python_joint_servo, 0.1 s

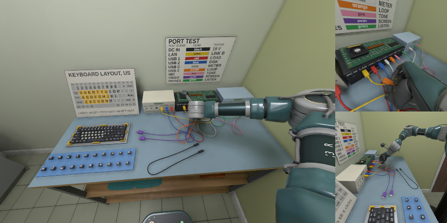R joints 97 47 -118 110 -138 76 -34, 594 -198 70, 35 21 -91, 49 -87 -1, 4, tips 19 33 106, 18 59 108, 7 45 63, -10 42 56, -22 41 51. Torso joints 670. Base. Head -4 45. Camera 135 -9 573, 70 -5 -71, -7 -100 0
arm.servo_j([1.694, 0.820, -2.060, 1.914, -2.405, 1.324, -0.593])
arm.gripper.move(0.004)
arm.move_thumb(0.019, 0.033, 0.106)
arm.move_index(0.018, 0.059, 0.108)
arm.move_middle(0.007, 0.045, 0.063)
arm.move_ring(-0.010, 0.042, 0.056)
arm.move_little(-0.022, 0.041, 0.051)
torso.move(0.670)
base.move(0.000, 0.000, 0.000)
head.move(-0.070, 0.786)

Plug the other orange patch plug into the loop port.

arm.servo_j([1.703, 0.910, -2.070, 1.894, -2.402, 1.328, -0.596])
arm.gripper.move(0.000)
arm.move_thumb(0.018, 0.041, 0.102)
arm.move_index(0.020, 0.049, 0.104)
arm.move_ring(-0.010, 0.043, 0.056)
arm.move_little(-0.021, 0.041, 0.051)
